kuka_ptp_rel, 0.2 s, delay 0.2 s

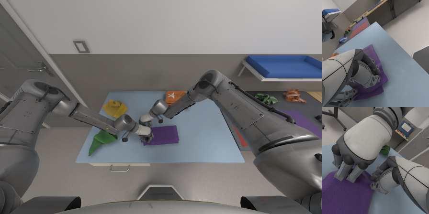R joints 85 14 -132 74 19 17 67, 552 108 795, -5 -1 -100, -9 100 0, 6, tips 17 39 134, 25 60 136, 7 64 135, -11 63 132. L joints 71 48 -124 103 -18 1 82, 456 97 793, -5 0 -100, -11 99 1, 3, tips 17 -40 133, 25 -56 135, 7 -62 135, -11 -62 132. Torso joints 802. Base. Head 0 48. Camera 136 1 1498, 67 0 -75, 0 -100 0

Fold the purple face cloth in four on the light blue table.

R: GRIP(28.2)
R: SET_thumb({thumb_x 0.4, thumb_y 2.4, thumb_z 0.3})
R: SET_index({index_x -0.5, index_y -2.3, index_z 0.0})
L: GRIP(27.7)
L: SET_index({index_x 0.7, index_y 3.8, index_z 0.0})
L: SET_middle({middle_x 0.2, middle_y 1.9, middle_z 0.1})
